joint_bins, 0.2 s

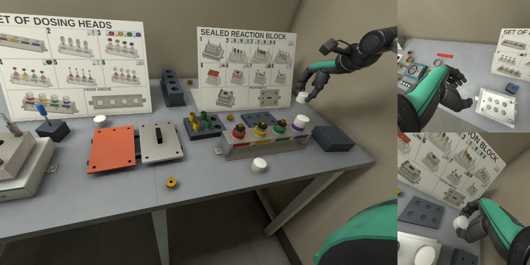R joints 45 109 -34 92 96 -52 16, 479 -605 137, 1 0 -100, 93 -36 1, 29, tips 15 25 124, 24 69 125, 6 69 125, -10 43 56, -22 42 51. L joints 130 50 -79 59 84 -98 45, 616 380 336, -5 -36 -93, -84 -48 23, 44, tips 15 -17 124, 21 -76 125, 4 -76 125, -12 -76 122, -28 -78 110. Torso joints 163. Base. Head -26 30. Camera 182 -40 390, 64 -38 -67, -43 -90 10

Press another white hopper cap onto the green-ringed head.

143 137 117 144 147 128 100 40 128 128 128 128 128 128 128 128 128 128 128 128 128 128 128 128 128 128 128 128 128 128 116 128 128 128 128 128 128 128 128 128 128 128 128 128 128 128 128 128 128 128 128 128
